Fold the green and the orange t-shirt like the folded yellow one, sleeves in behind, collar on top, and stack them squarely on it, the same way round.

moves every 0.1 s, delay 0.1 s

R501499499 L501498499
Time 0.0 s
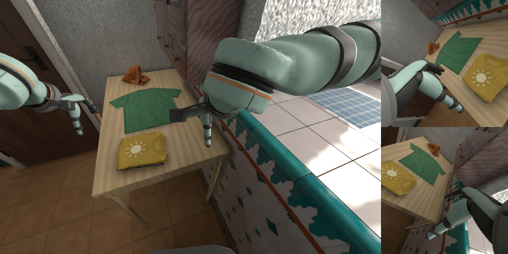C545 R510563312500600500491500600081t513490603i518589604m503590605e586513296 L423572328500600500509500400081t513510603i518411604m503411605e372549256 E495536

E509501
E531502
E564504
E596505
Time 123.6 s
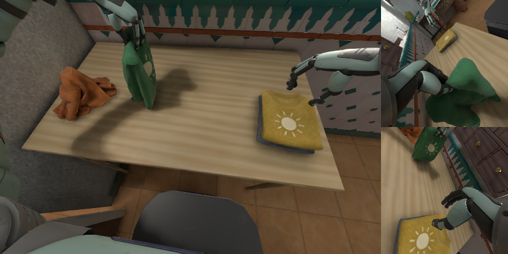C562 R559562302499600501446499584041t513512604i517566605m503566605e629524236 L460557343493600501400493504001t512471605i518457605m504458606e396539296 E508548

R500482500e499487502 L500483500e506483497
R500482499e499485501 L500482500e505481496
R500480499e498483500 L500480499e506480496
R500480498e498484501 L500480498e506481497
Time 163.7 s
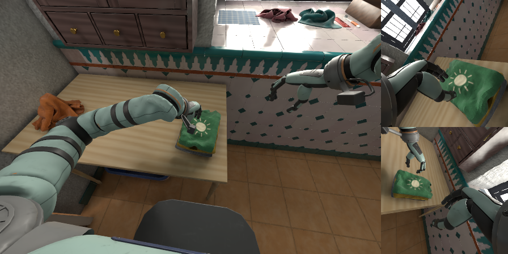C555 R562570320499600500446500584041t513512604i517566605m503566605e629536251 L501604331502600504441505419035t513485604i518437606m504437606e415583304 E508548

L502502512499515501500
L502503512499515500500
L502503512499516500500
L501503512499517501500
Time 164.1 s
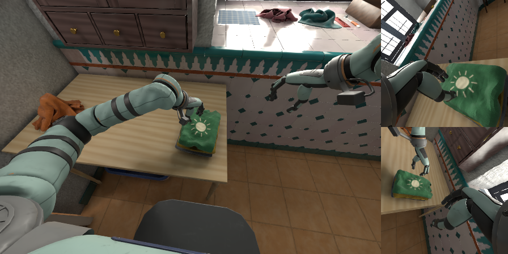C555 R562570320499600500446500584041t513512604i517566605m503566605e629535251 L502605337502600502424503435035t513485605i518437606m504437606e414582304 E508548

L502503512499517501500
L502503512500517501500
L502504512500516501500
L502504513500516500500
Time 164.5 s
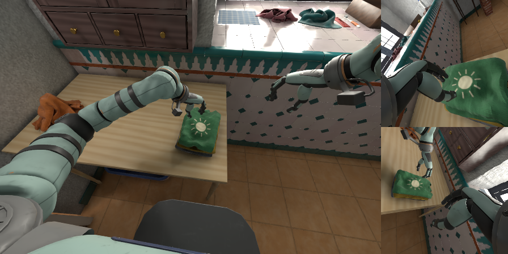C555 R562570320499600500446500584041t513512604i517566605m503566605e629535251 L503607342500600500411501454035t513485605i518437606m504437606e416581306 E508548

L502504513500517500500
L502505513501517500500
L502506513501516500500
L502506511500516500500
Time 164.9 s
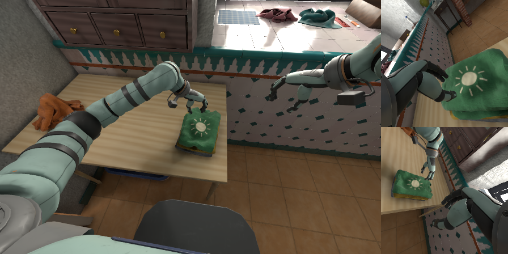C555 R562570320499600500446500584041t513512604i517566605m503566605e629535251 L505610349500600500402500481035t513485604i518437606m504437606e421580307 E508548

L502506510500516500500
L501507509501516500500
L500508507501515500500
L500509504501514500500
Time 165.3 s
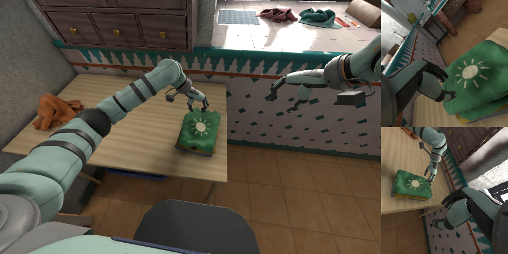C555 R562570320499600500446500584041t513512604i517566605m503566605e629535251 L506614354500600500400500505035t513485605i518437606m504437606e428580309 E508548

L500510502501513500500
L500511500500508500500
L499513499
L498516499
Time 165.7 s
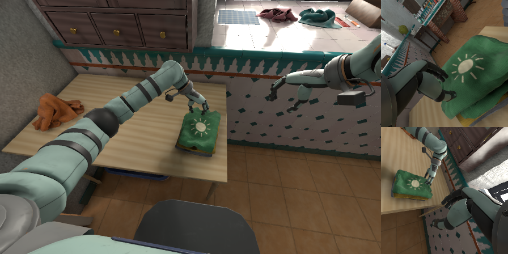C555 R562570320499600500446500584041t513512604i517566605m503566605e629535251 L506619355500600500402501521035t513485605i518437606m504437606e433581310 E508548

L499519499
L500520499
L499519499
L499518499
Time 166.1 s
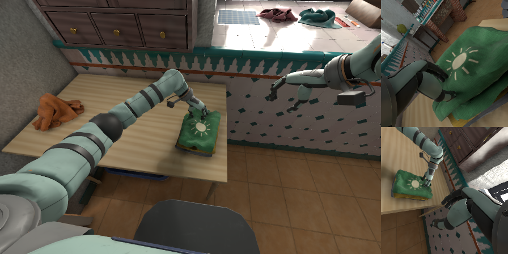C555 R562570320499600500446500584041t513512604i517566605m503566605e629535251 L506628355500600500402500520035t513485604i518437606m504437606e435584308 E508548

L499516499
L498515499m499498500
Lt501499500
hold
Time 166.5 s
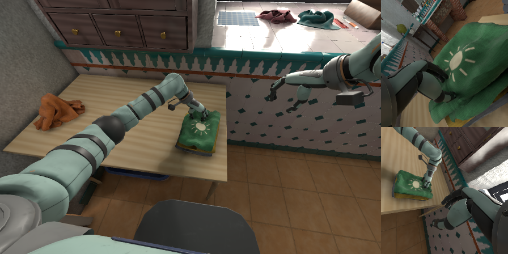C554 R562570320499600500446499584041t513512604i517566605m503566605e629536253 L506631356501600501402501520035t512486604i517438605m503439604e437586310 E508548

Lt501498501m500497502
Lt501498501i500497500
Li500499501
Lt501494500i500503500m500500501
Lt501493500i500504500
Lt501497500i500500501m500497501
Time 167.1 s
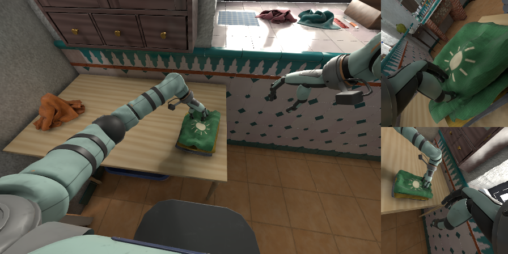C554 R562570321499600500446499584041t513512604i517566605m503566605e629536253 L507631356500600501402500520034t512486604i518439605m504439604e437586309 E508548

Lt501507501i500490501m500488501
Lt501515500i500482500m500482501
L497514500t501517500i500480500m500481501
Lt501520500i500478499m500481501
Lt501523499i501479498m500482500
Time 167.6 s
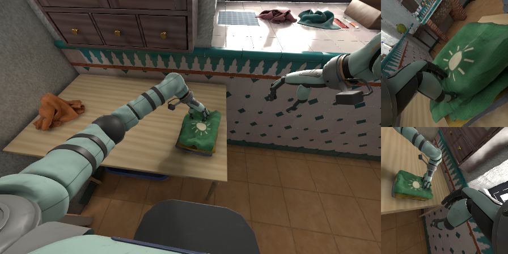C554 R562570320499600500446499584041t513512604i517566605m503566605e629536253 L506630356501600501402500520044t512486604i517432606m504428605e437586309 E508548

Lt501525498i501480497m500485500
Lt501528496i501482496m499487499
Lt502530494i501485496m499488499
Lt502531493
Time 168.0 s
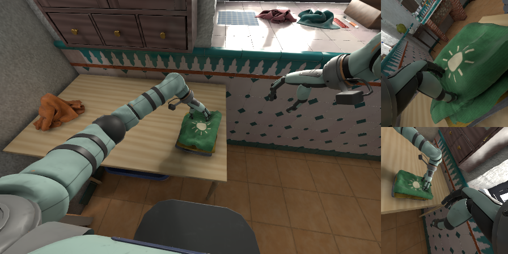C554 R562570320499600500446499584041t513512604i517566605m503566605e629536253 L507630356500600501402500520060t512490606i518413604m504421605e437586309 E508548

Lt502531493i501497499
L492514501t502531492i501501500m500489500
Lt503531491i500503501
Lt503532490i500505502
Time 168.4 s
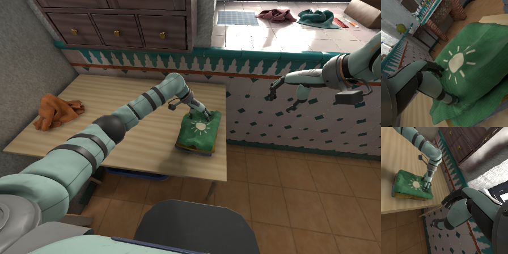C554 R562570320499600500446499584041t513512604i517566605m503566605e628536253 L507630356500600501402500520068t512495606i518410603m503419604e436586309 E508548

L491514501t502527492i500505502m500493501
Lt501507498i500509502m500500501
L491514501t501498500i500512502m500504501
L491514501t501495500i500512502m500505501
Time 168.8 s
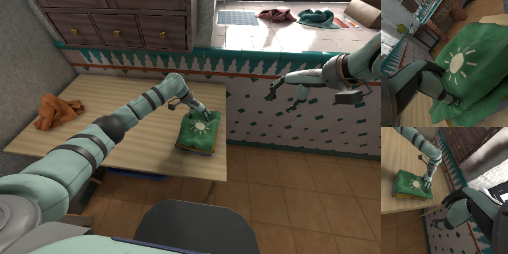C554 R562570320499600500446499584041t513512604i517566605m503566605e628536253 L506630356501600501402500520067t512496606i518415604m504419605e436586309 E508548

L492514501
L493514501t501501500i500507501
Lt501503500
Li500505500
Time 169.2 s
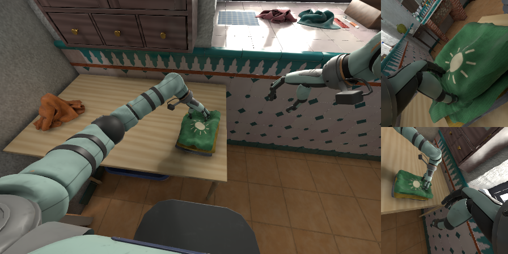C554 R562570320499600500446499584041t513512604i517566605m503566605e629536253 L506630356501600501402501520060t512493605i518419605m504420605e436586309 E508548

Lt501505499i500504500
hold
hold
Lt501503500i500505501m500506501
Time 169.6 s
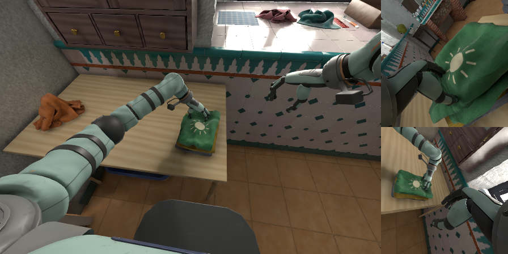C554 R562570320499600500446499584041t513512604i517566605m503566605e629536253 L506630356501600501402501520061t512494604i518419605m504420605e436586309 E508548

Li500506501
L494504500
L494492499499498501500
L495481498500497501500
L497472496500496500500m500503500
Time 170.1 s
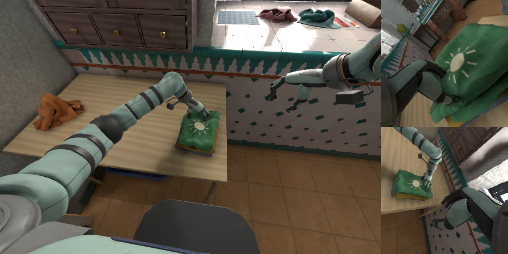C555 R562570320499600500446500584041t513512604i517566605m503566605e629536252 L505629355500600500402500519057t512493605i518423605m504424605e434585308 E508548

L497469492500493500500
L497471489500489500500t500505500i500496500m500494500
L495475486500487500500t500506500i500494500m500492500
L493478485499486499500t500505500m500493500
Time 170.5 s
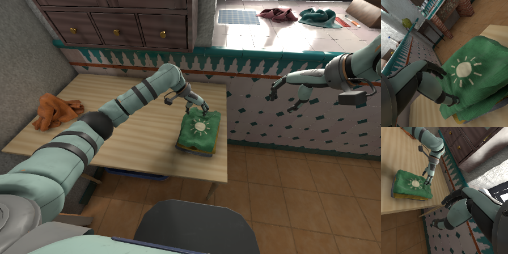C555 R562570319499600500446499584041t513512604i517566605m503566605e629535251 L504617352500600501400500508059t513497605i518425606m504426605e428582308 E508548

L492481483499487499500
L491484480500488500500
L491489480500489500500
L493492482499491500500
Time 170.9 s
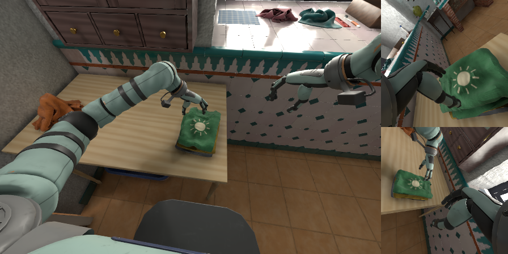C555 R562570320499600500446500584041t513512604i517566605m503566605e629535251 L501609345500600501401500488070t513502605i518419606m504419606e417580306 E508548

L495496488499494500500
hold
hold
L500499499
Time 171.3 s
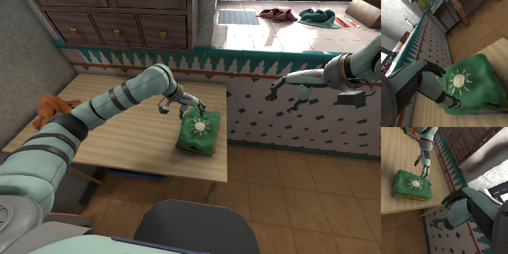C555 R562570320499600500446500584041t513512604i517566605m503566605e629535251 L499607340500600500402500478070t513502605i518419606m504419606e413579305 E508548

hold
B500504500
B500514500
B500525500
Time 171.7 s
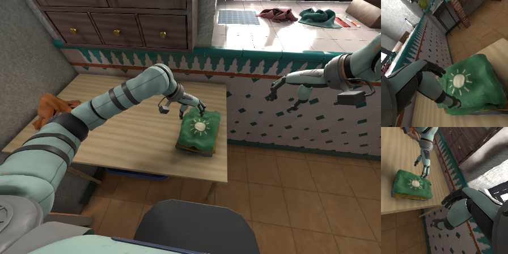C555 R562570320499600500446500584041t513512604i517566605m503566605e629535251 L499607340500600500402500479070t513502605i518419606m504419606e412579305 E508548

B500535500
B500545500
B500553500
B500559500
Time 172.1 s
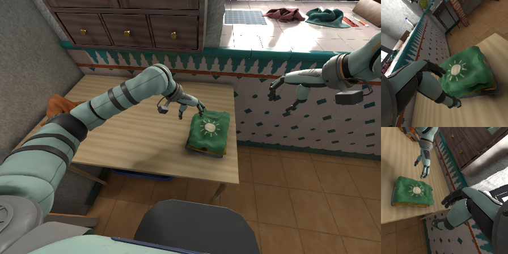C555 R561570320499600500446500584041t513512604i517566605m503566605e628536252 L498607340500600500402500479070t513502605i518419606m504419605e411579305 E508548

B500563500
B500565500
B500565500
B500563500
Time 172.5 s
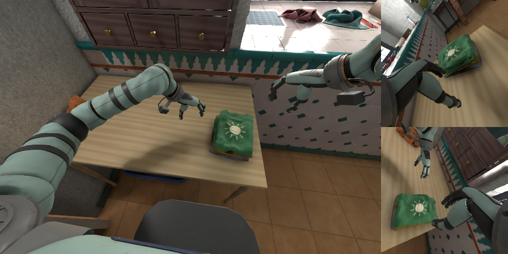C555 R562570320499600500446500584041t513512604i517566605m503566605e629535251 L499607340500600500402500479070t513502605i518419606m504419605e412579305 E508548

B500559500
B500553500
B500546500
B500537500
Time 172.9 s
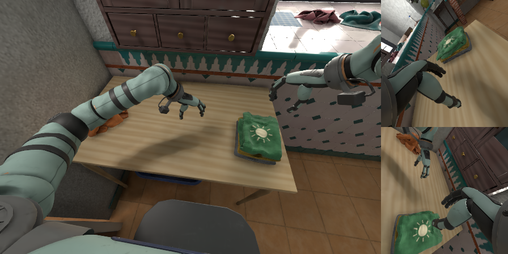C555 R562570320500600500446500584041t513512604i517566605m503566605e628535251 L500607340501600500402501479070t513502605i518419606m504419605e411579305 E508548

B500526500
B500515500
hold
hold
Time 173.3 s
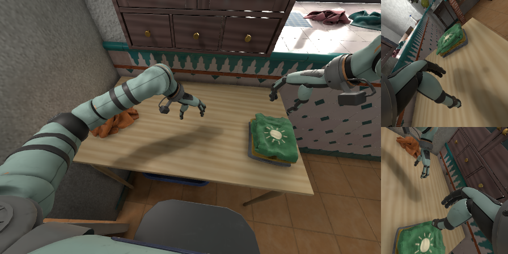C555 R563570319500600500446500584041t513512604i517566605m503566605e631535250 L500607340501600500402501479070t513502605i518419606m504419605e415579305 E508548

hold
hold
hold
hold
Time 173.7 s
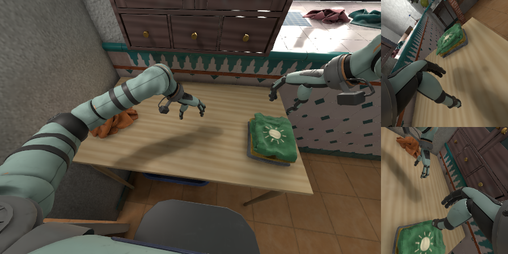C555 R562570320499600500446500584041t513512604i517566605m503566605e628535251 L499607340500600500402500479070t513502605i518419606m504419606e412579305 E508548

hold
hold
hold
L496497502500496500500t500496500i500503500m500504500
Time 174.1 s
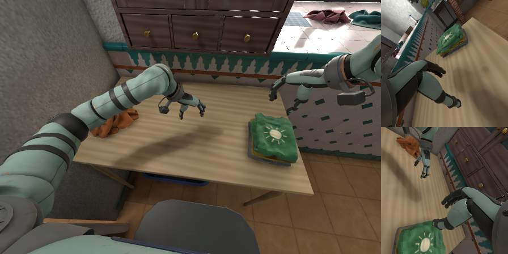C555 R562570320499600500446500584041t513512604i517566605m503566605e629535251 L499607340500600500402500479070t513502605i518419606m504419606e413579305 E508548

L491495505500492500500t500491500i500508500m500510500
L489494506500490500500t500497500i500501500m500501500
L488494507500489500500t500486500i500507500m500504499
L488494507500489500500t500498500i500502500m500503500
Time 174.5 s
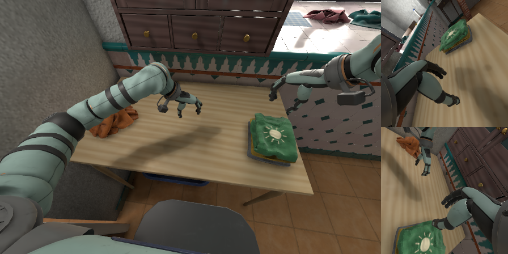C555 R562570320499600500446500584041t513512604i517566605m503566605e629535251 L496606342500600500405500469059t513496605i518424606m504426606e410578304 E508548

L487493507500489500500t500497500m500505500
L486493508500488500500i500502499
L485493508501487500500
L485493508501486500500t500499500i500499500m500501500
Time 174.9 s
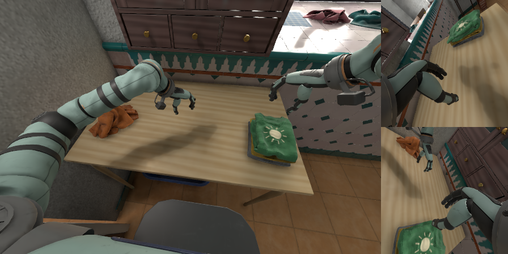C555 R562570320499600500446500584041t513512604i517566605m503566605e629535251 L491604346500600500412500453052t513492605i518427606m504429605e406576303 E508548

L484494508500485500500t501487499i500506500m500505499
L484494508500485500500t500500499i500501500m500501500
L483493508500485500500t500502500m500499500
L483493508500485500500
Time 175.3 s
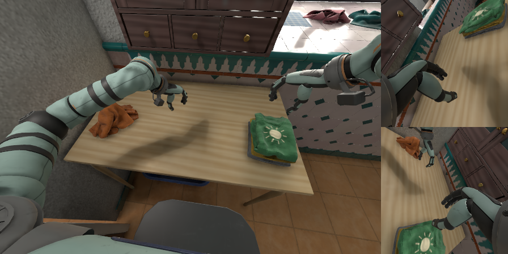C555 R562570320499600500446500584041t513512604i517566605m503566605e629535251 L484601350500600500424500435042t513486604i518431605m504432605e402573302 E508548

L482494508500485501500
L482494507500484500500
L482494507500484500500
L482495506500484500500
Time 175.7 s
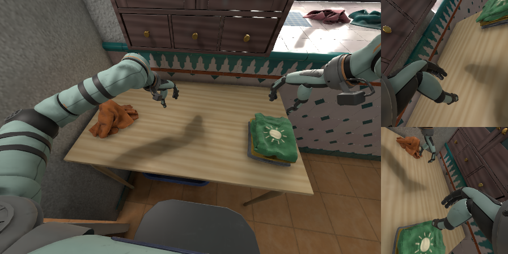C555 R562570320499600500446500584041t513512604i517566605m503566605e629535251 L477599354500600500442500419050t513492605i518430605m504429605e399570300 E508548

L480495506501484501500
L481496505500484501500
L481496505500483500500
L480496504500483500500
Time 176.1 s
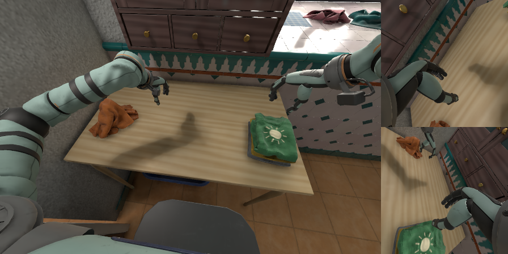C555 R562570320499600500446500584041t513512604i517566605m503566605e629535251 L468598357500600500463500407050t513492605i518430605m504429605e396567299 E508548

L480496504500484500500e496498497
L480496504500484500500
L480496503500484501500
L480496503500484501500
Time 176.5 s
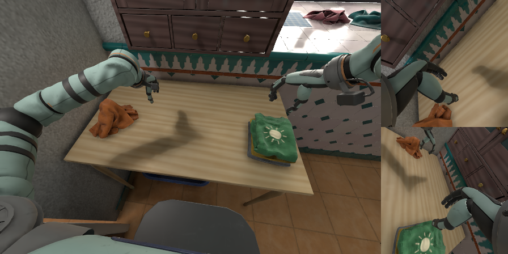C555 R562570320499600500446500584041t513512604i517566605m503566605e629536251 L460597359501600500488500401050t513492605i518429605m504429605e393565298 E508548

L481497504501484500500
L481497504501485500500
L481497503500485501500
L482497502500485501500
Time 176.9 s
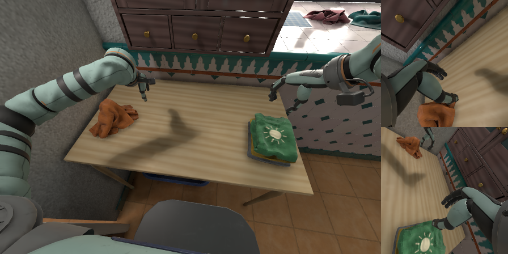C555 R562570320499600500446500584041t513512604i517566605m503566605e629536251 L451596361500600500512500401050t513492605i518429605m504429605e391563297 E508548

L482497502500486500500
L482497502500486500500
L483497502500487500500
L484498502500487500500
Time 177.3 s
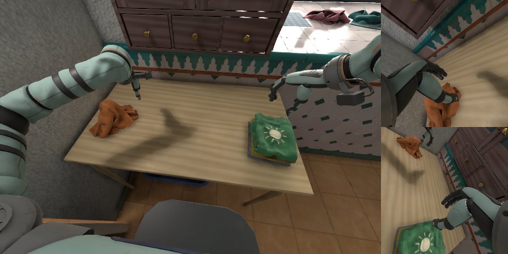C555 R562570320499600500446500584041t513512604i517566605m503566605e629536251 L443595363500600500533500406050t513492605i518429605m504429605e390561296 E508548

L485498502500488500500
L485498502500489501500
L486498501500489501500
L487498501500490500500
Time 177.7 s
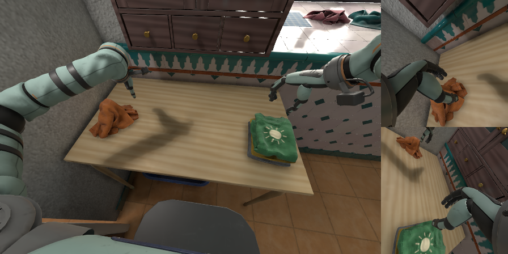C555 R562570320499600500446500584041t513512604i517566605m503566605e629536251 L436595364500600500550500414050t513492605i518429605m504429605e390559296 E508548

L489498501500491500500
L493498500
hold
hold
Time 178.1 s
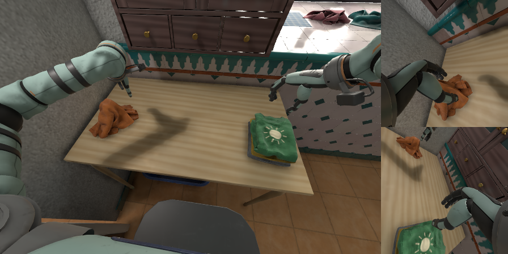C555 R562570320499600500446500584041t513512604i517566605m503566605e629536251 L432595365500600500561500420050t513492605i518429605m504429605e390558296 E508548

hold
hold
hold
L501499498
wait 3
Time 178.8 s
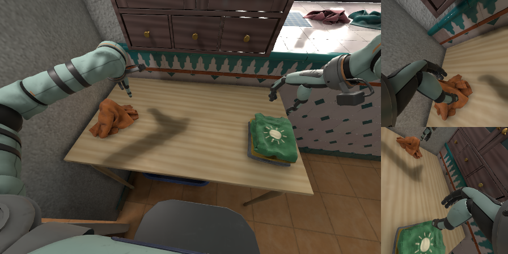C555 R562570320499600500446500584041t513512604i517566605m503566605e629536251 L432595365500600500560500420050t513492605i518429605m504429605e390558296 E508548

E506500
E519500
E530500
E528500
hold
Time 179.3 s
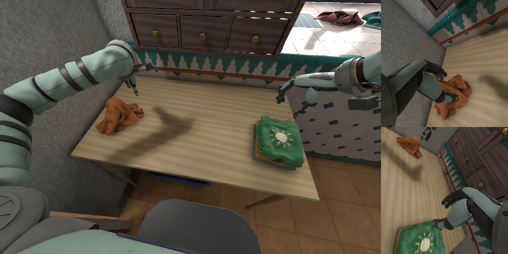C555 R567570316499600500452500588041t513512604i517566605m503566605e630536243 L440595368500600500555500417050t513492605i518429605m504429605e394558303 E511548

hold
hold
hold
hold
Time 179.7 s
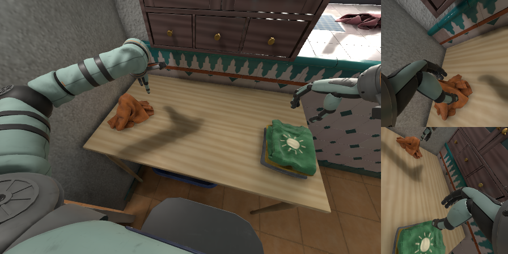C555 R572571311499600500457500590041t513512604i517566605m503566605e631536235 L449595372500600500550500413050t513492605i518429605m504429605e399558309 E515548

hold
L500498499500503500500i500501500m500501500
L500498499500507500500t500496500i500505500m500505500
L499499499500509500500
L499499499499510500500t500496500
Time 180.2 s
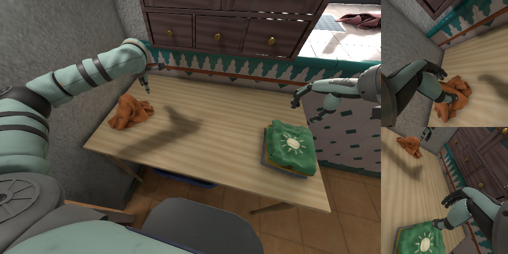C555 R572571311499600500457500590041t513512604i517566605m503566605e631536235 L449595372500600500544500410046t513490605i518432605m504432605e398558309 E515548

L499500498499511500500t500497500i500502500
L500499498499511500500t500490498i500506499m500503499
L500499499499511500500t500499500i500501500m500501500
L500500499499512500500i500499500
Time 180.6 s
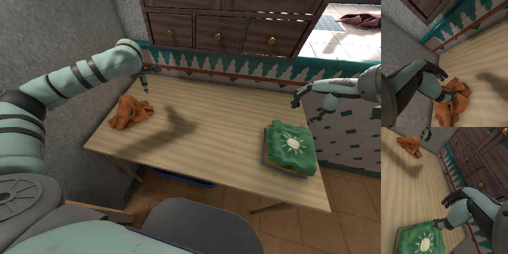C554 R572571311499600500457500590041t513512604i517566605m503566605e631536235 L449595372499600498531498405038t513486605i518436605m504434605e395558306 E515548

L499500498499513500500
L499500498499513499500t500502500m500499500
L500500498499513499500
L500501498499513500500
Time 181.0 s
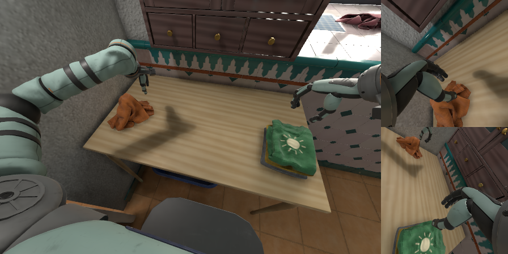C554 R572571312499600500457500590041t513512604i517566605m503566605e631536235 L449596371499600496510497401039t513487605i518435605m504435605e392559304 E515548

L500501498499514500500
L499501498499514500500
L499501498499514500500
L499501498499515500500
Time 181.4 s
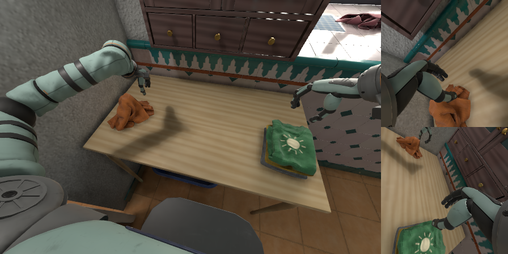C555 R572571312499600500457500590041t513512604i517566605m503566605e631536235 L449597371498600495488495401040t513487605i518435605m504434605e390560302 E515548

L500501498499515500500
L500501497499515500500
L500502497499516500500
L500502498499516500500
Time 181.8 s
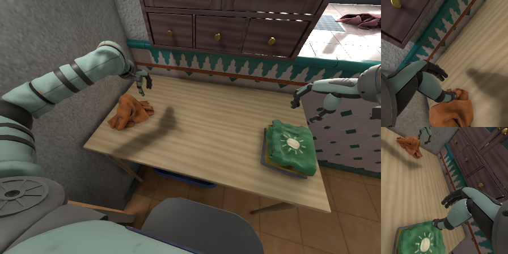C554 R572571312499600500457500590041t513512604i517566605m503566605e631536235 L449598370496600494466493406040t513487605i518435605m504434605e389560300 E515548

L499502497498516500500
L499502497498516500500
L500502497499516501500
L500502497499516502500
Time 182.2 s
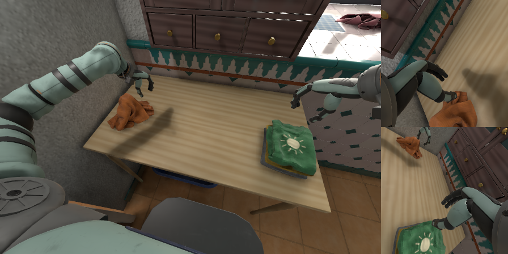C554 R572571312499600500457500590041t513512604i517566605m503566605e631536235 L448600370495600493446491416040t513487605i518435605m504434605e388562299 E515548

L499502497498516503500
L498502496498517503500
L497503496499517503500
L497503496499516503500
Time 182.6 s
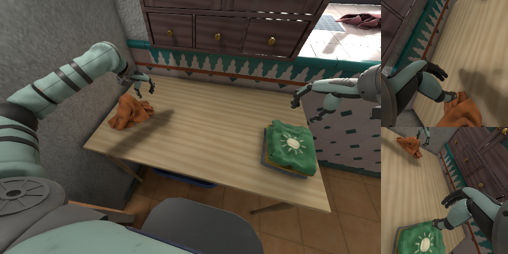C555 R572571312499600500457500590041t513512604i517566605m503566605e631536235 L448602368488599493425486435040t513487605i518435605m504434605e390563300 E515548

L496504496499516503500
L496504495499516503500
L496504495498516504500e506507504
L496504496498516504500
